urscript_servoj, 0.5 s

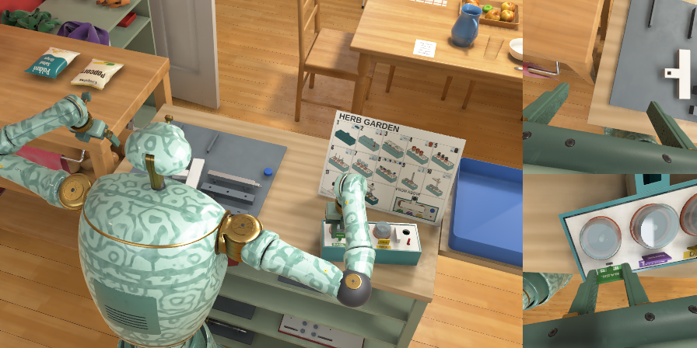R joints 106 107 -77 126 -126 126 -40, 324 -480 110, 0 1 -100, 26 -96 -1, 33. L joints 136 89 -75 144 151 -126 102, 362 332 227, 44 -1 -90, 0 -100 1, 110. Torso joints 197. Base. Camera -710 -536 1391, 67 20 -72, 31 -95 2
servoj([1.8464, 1.8707, -1.3471, 2.1984, -2.1992, 2.1926, -0.6969]) # right
rq_move(178) # right
servoj([2.3651, 1.5459, -1.3021, 2.5108, 2.6394, -2.2055, 1.7775]) # left
rq_move(0) # left
set_torso([0.197])
set_base([0.000, 0.000, 0.0000])

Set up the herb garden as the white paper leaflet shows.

servoj([1.7282, 1.7665, -1.2698, 2.1497, -2.3144, 2.3711, -0.7543]) # right
rq_move(194) # right
servoj([2.3676, 1.5472, -1.3000, 2.5129, 2.6442, -2.2080, 1.7803]) # left
